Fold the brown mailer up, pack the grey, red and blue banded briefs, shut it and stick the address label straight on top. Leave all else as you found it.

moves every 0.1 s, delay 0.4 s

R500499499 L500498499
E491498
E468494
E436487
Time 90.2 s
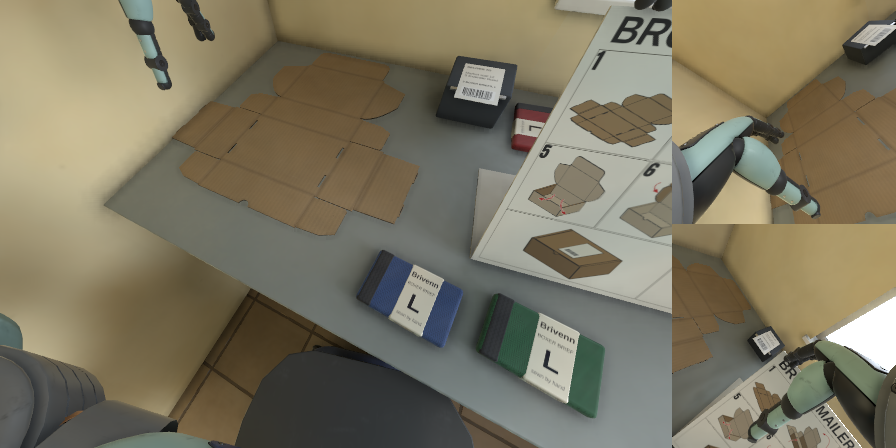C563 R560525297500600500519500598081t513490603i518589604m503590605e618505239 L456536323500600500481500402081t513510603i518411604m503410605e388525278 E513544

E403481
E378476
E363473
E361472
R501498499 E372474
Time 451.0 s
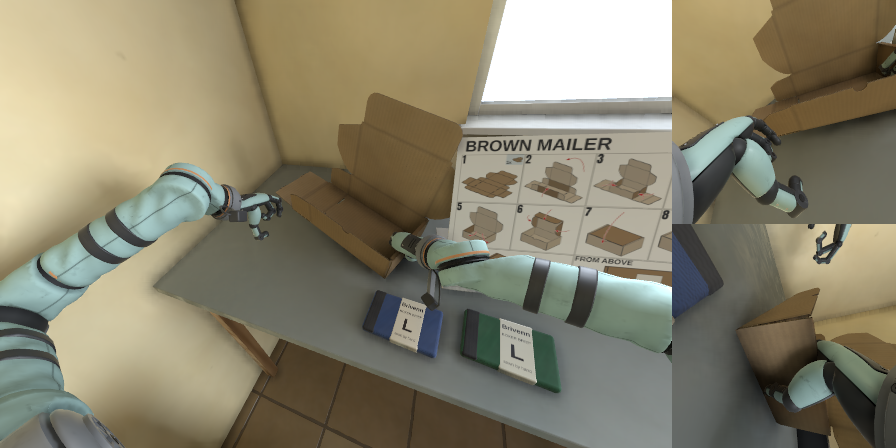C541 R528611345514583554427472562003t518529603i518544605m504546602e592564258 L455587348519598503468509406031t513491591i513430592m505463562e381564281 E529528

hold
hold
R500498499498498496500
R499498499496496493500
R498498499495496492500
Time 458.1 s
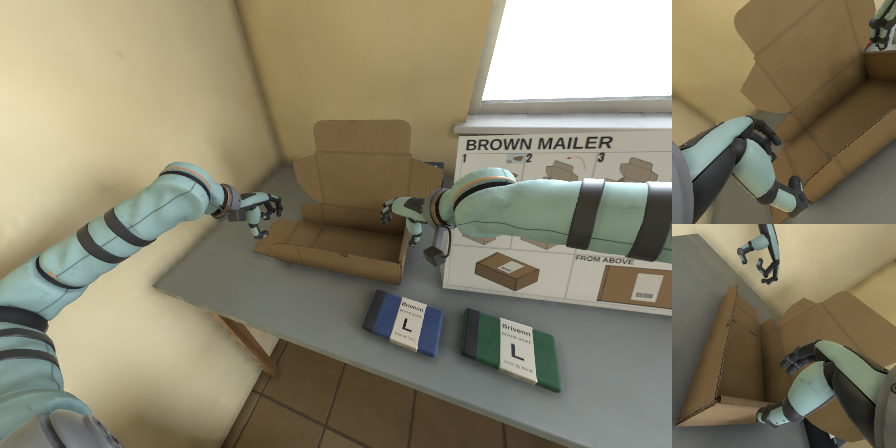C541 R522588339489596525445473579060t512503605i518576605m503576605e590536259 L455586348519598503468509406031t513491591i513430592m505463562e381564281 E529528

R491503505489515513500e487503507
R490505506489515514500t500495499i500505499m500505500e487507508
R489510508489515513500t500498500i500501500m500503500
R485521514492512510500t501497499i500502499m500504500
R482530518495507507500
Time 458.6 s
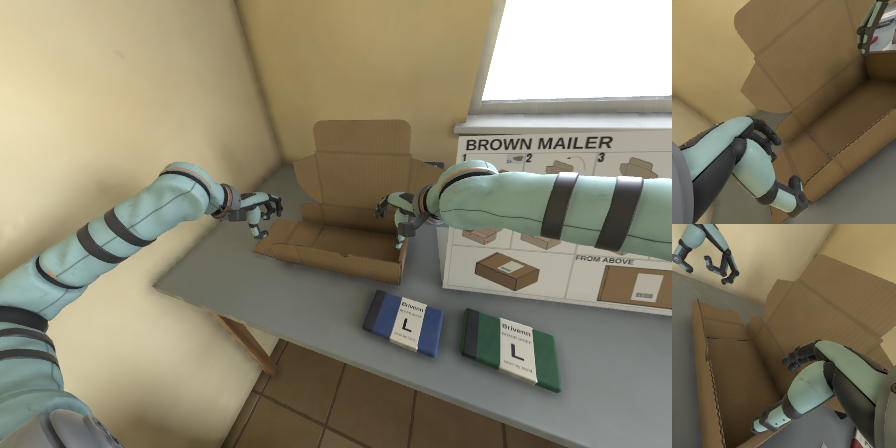C541 R517589341471595510473482595075t512495605i518583606m503583605e586537261 L455586348519598503468509406031t513491591i513430592m505463562e381564281 E529528

R488521512498503503500
R497507503t500499500i500503499
hold
R501498498
hold
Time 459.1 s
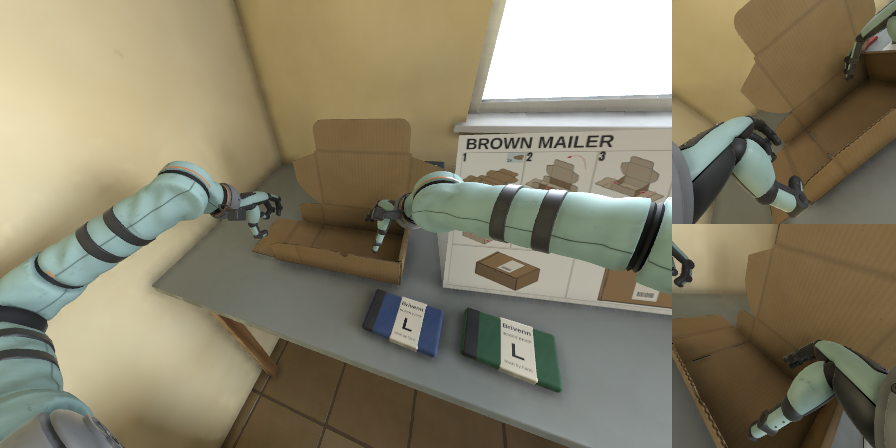C541 R508598348453588502498497600081t513490603i518586605m503589605e576546266 L455586348519598503468509406031t513491591i513430592m505463562e381563281 E529528

R499500499
R498510501
R496520503
R494524504500499500500
R495523504
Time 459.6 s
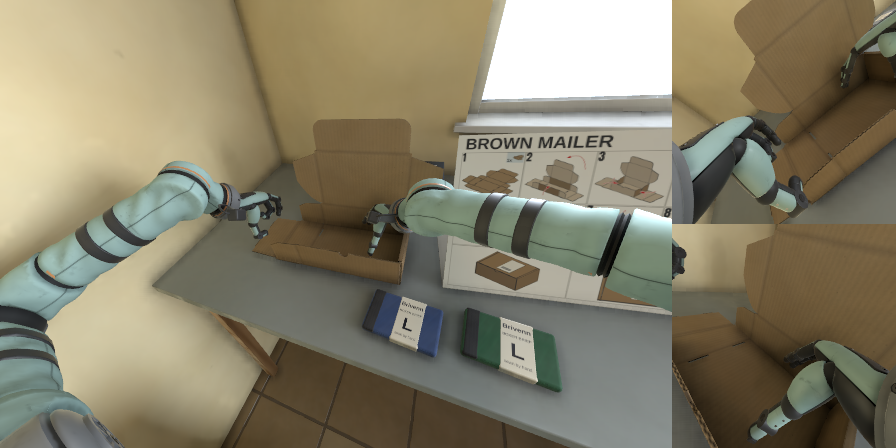C541 R507600349453588502499497600081t513489603i518588605m503590605e574547267 L455586348519598503468509406031t513491591i513430592m505463562e381563281 E529528

R497514502
hold
hold
hold
hold
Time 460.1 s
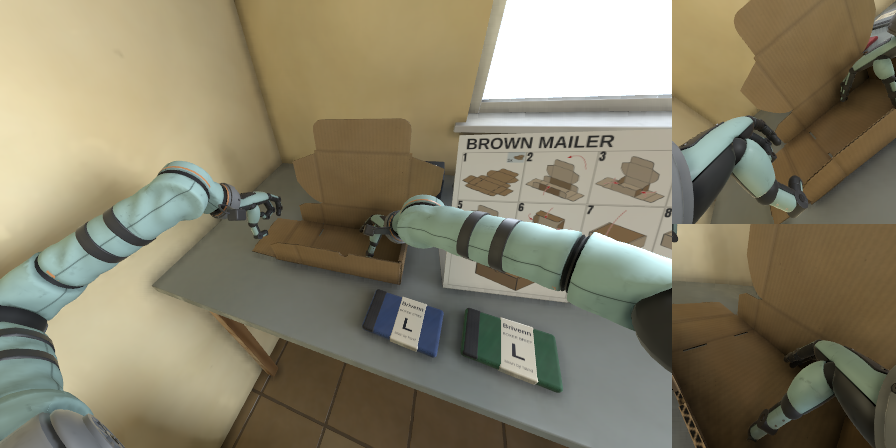C541 R505611351453588501498498600081t513489603i518588605m503590605e569556268 L455586348519598503468509406031t513491591i513430592m505463562e381563281 E529528

hold
R501500498
R501503498
R500506498
R500508497m499500500
R499509498
R499510499
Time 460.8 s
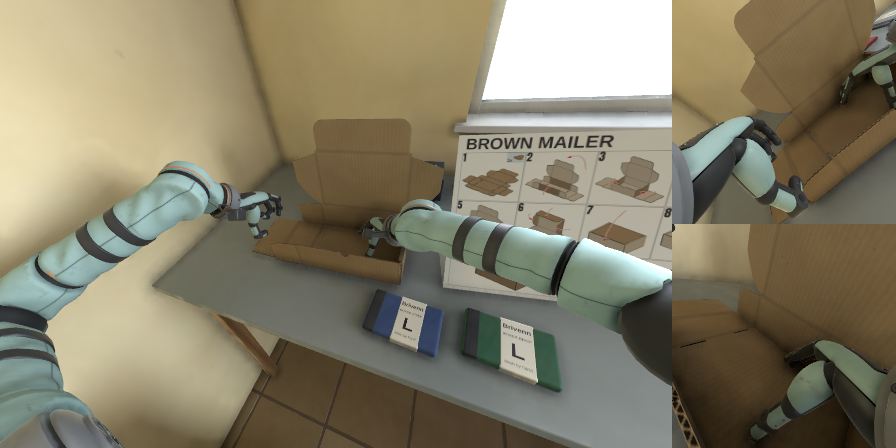C541 R505612352453588502498497600081t513489603i518588605m504590605e568557268 L455586348519598503468509406031t513491591i513430592m505463562e381563281 E529528

R499511498m497499502
R499512498
R498512498m496498502
R498512498m495498503
Rt498501501m493498503
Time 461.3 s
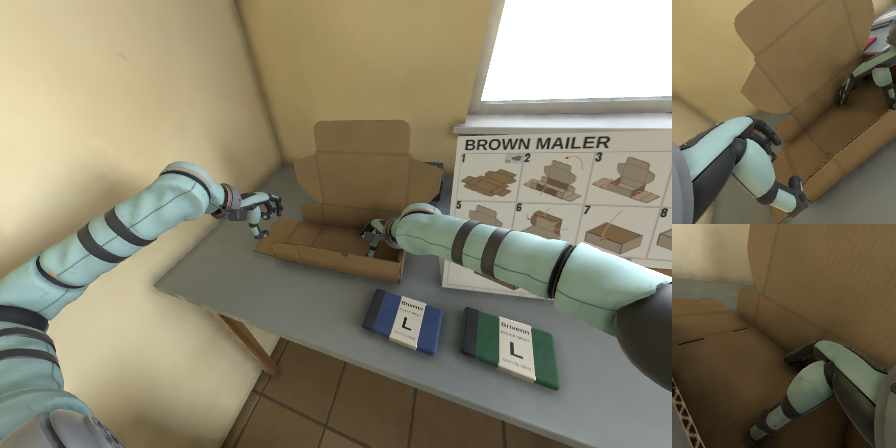C541 R505613353453588504498495600081t513489603i518588605m507590604e568559269 L455586349519598503468509406031t513491591i513430592m505463562e381564283 E529528

hold
Rm492498503
R498513498t497502501m493498503 L496512502497499494500t500499500i500501500
Rm493498503 L487535503493497484500
Rm492498503 L487552504492495481500
Rm492498502 L496558505494495487500
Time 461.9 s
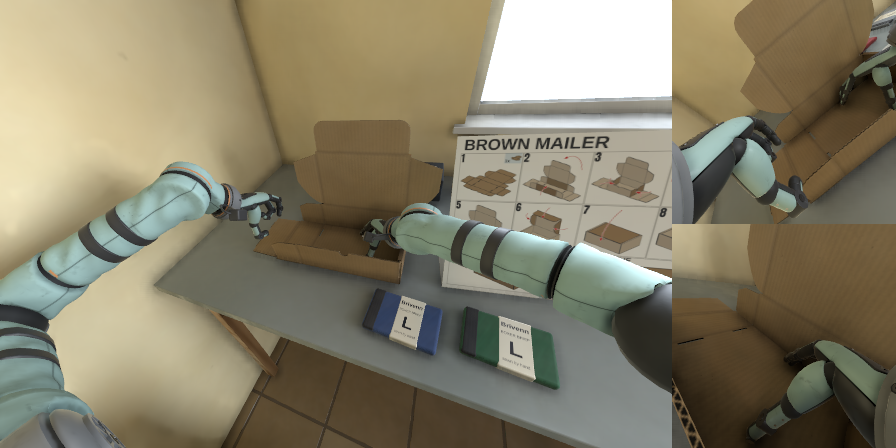C541 R506613353454589504498495600081t514489603i518588605m507590604e567559270 L455586349519598503468509406031t513491591i513430592m505463562e381564283 E529528

Rt497503501m492498502 L505544511496497494500t500501500i500499500e513534496
Rt497503501m491498502 L508520521m500500501
Rt497503501 L509503526500500501500t500504502i500497502
Rm490498502 L511497524501499503500
Rt497503501 L513496520502499505500t501505505i500496505
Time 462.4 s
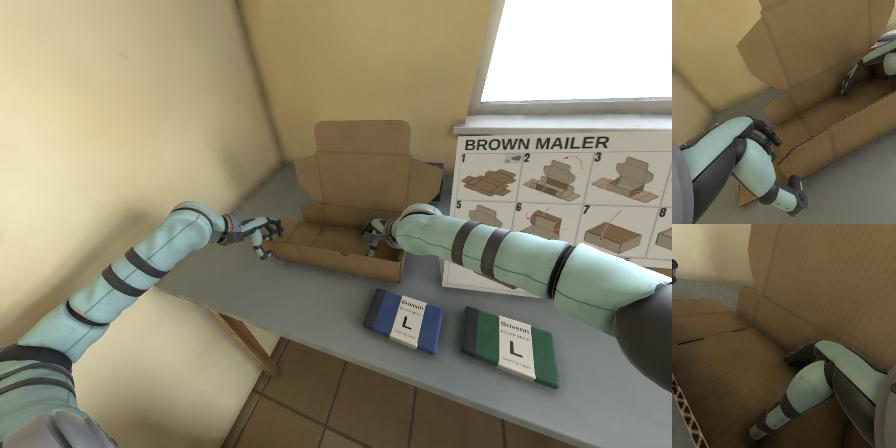C541 R506613354454588505498494600081t514489603i518588605m506590605e568559270 L452606350541591495475506403030t513490591i513431592m505463562e383584275 E529528

Rm490498502 L515496517502499506500t501503504
Rt497503501m490497501 L517496515502500506500t501504506i500496505
Rm490497501 L519496513502500506500t500504505
Rm489497501 L523497509502499506500t500505505i500497504
Rt497504501 L528497505502499505500t500502504i500498503
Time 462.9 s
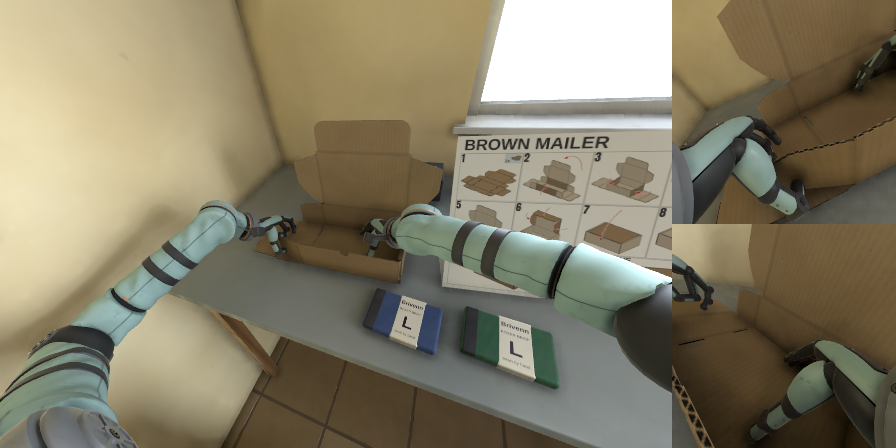C541 R505613354453588505498493600081t513489603i518588605m505590606e568559270 L457610361539592495476505403037t513495593i513427595m505463563e390587285 E529528

L516497505500499504500t501501504i500496505
L490497506498497503500t504499504e500496501
L473498508496496501500t504500502i500496502
Rt498505501 L469499509496497500500t504499501i500498501
R500514498 L473500510496498499500t501502500i500496500
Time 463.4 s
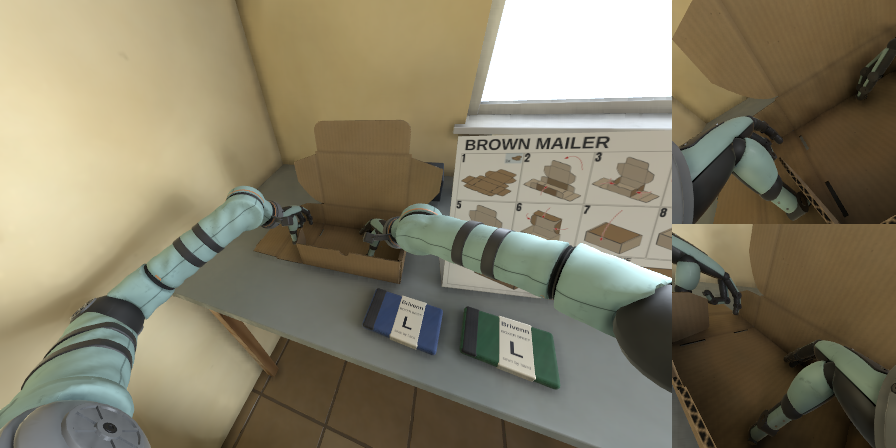C541 R505613353453588505498493600081t512489603i518588605m504590605e568559270 L469609367527596499476505403048t511502602i513421602m505463563e399584297 E529528

L478499512495499498500t498505500
L485498518495502497500t498506499
Rt499505502 L493498526497507497500t498505499i500498499
L507500526498513497500t499504499i500498499
Rm490496502 L524501517499519498500
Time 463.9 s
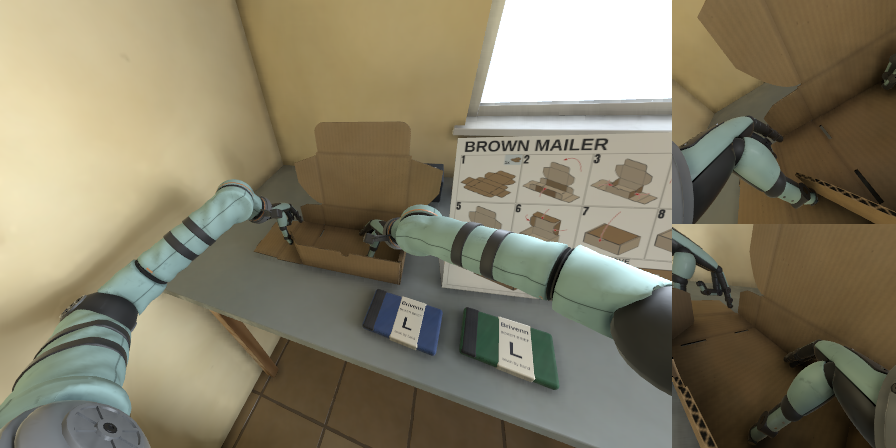C541 R505613354453588504498494600081t512489603i518588605m504590605e568559270 L457609371527596494481499402051t515503605i513415605m505463563e395582295 E529528

L523503502501520498500t500501500
Rm490496502 L506506486502514496500i500496499
Rt499506502 L495507476501507493500
L495505474498502491500i500496499
L502504479496497491500i500497499e487513481
